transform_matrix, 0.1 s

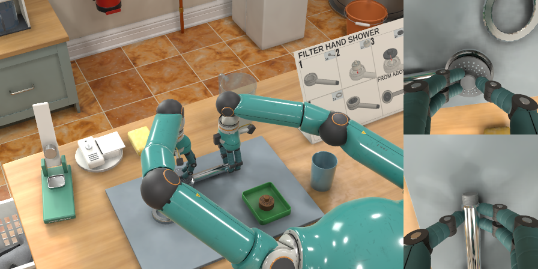R 515 189 35, 0 0 -100, -99 -11 0, 17, tips 0 -17 145, 12 17 145, -12 17 145. L 497 349 71, 0 -5 -100, 13 99 -4, 15, tips 0 15 145, 12 -16 146, -12 -18 146. Base. Camera -691 636 1351, 70 -21 -68, -31 -95 -2
right matrix: 0.110 -0.994 0.000 0.515 -0.994 -0.110 0.000 0.189 0.000 0.000 -1.000 0.035; gripper: 0.017; thumb: 0.000 -0.017 0.145; index: 0.012 0.017 0.145; middle: -0.012 0.017 0.145
left matrix: -0.991 0.135 0.005 0.497 0.135 0.990 -0.046 0.349 -0.011 -0.045 -0.999 0.071; gripper: 0.015; thumb: 0.000 0.015 0.145; index: 0.012 -0.016 0.146; middle: -0.012 -0.018 0.146
base: 0.000 0.000 0.000

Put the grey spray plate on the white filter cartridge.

right matrix: 0.110 -0.994 -0.002 0.515 -0.994 -0.110 -0.001 0.189 0.000 0.002 -1.000 0.035; gripper: 0.002; thumb: 0.000 0.012 0.131; index: 0.012 -0.009 0.132; middle: -0.012 -0.009 0.133
left matrix: -0.991 0.135 0.004 0.497 0.135 0.990 -0.046 0.349 -0.010 -0.045 -0.999 0.066; gripper: 0.000; thumb: 0.000 0.007 0.142; index: 0.012 -0.010 0.144; middle: -0.012 -0.013 0.145
